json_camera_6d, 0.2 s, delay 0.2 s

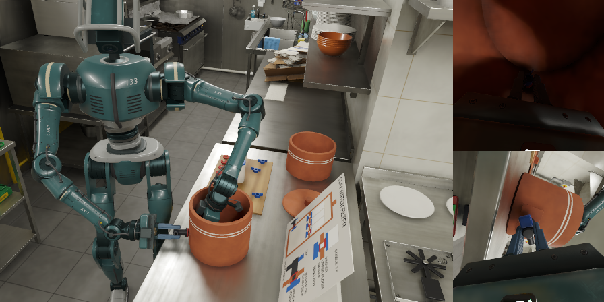R -168 273 1230, 100 3 1, 3 -100 4, 20. L -90 267 1227, -42 77 48, -1 53 -85, 19. Base. Camera 919, 4 -86 -51
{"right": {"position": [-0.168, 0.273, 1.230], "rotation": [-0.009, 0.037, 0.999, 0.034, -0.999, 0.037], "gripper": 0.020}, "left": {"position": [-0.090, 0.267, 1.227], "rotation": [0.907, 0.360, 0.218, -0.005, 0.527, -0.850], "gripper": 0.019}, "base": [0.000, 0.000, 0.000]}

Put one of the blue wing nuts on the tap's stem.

{"right": {"position": [-0.169, 0.274, 1.231], "rotation": [0.016, -0.794, 0.607, 0.031, -0.607, -0.794], "gripper": 0.000}, "left": {"position": [-0.088, 0.267, 1.226], "rotation": [0.909, 0.356, 0.215, -0.002, 0.521, -0.853], "gripper": 0.000}, "base": [0.000, 0.000, 0.000]}
